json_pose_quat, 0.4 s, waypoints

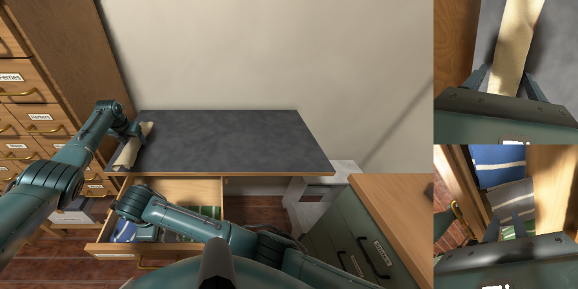R 349 173 832, 20 0 -98, 98 1 20, 28. L 680 356 881, 31 1 -95, 0 -100 -1, 78. Base. Head 0 42. Camera 113 0 1380, 74 0 -67, 0 -100 0
{"right": {"position": [0.349, 0.173, 0.832], "rotation": [0.072, 0.701, 0.706, 0.072], "gripper": 0.028}, "left": {"position": [0.680, 0.356, 0.881], "rotation": [0.007, -0.987, 0.001, -0.158], "gripper": 0.078}, "base": [0.000, 0.000, 0.000], "head": [0.001, 0.735]}

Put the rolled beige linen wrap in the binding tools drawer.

{"right": {"position": [0.348, 0.171, 0.841]}, "left": {"rotation": [0.006, -0.988, 0.004, -0.157]}}
